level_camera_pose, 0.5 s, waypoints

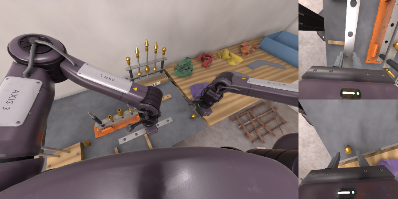R 301 590 282, 0 100 0, -16 0 99, 52. L -11 546 166, -5 100 -2, -41 0 91, 28. Base. Camera 1520, 0 83 55, 100 0 0
R575648321500600500484500599052 L497637291495600498459500591028 B500500500

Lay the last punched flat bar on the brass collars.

L465604311499600499459501591000
